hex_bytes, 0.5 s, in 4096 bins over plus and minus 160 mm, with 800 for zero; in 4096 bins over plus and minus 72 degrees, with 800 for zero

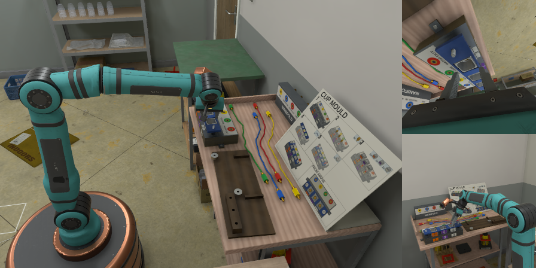R 38 691 1031, 3 88 48, -100 -1 8, 46. Camera 1671, 0 61 79, 100 0 0

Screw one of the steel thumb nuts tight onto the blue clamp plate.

BC86EA68087B98F96E94A
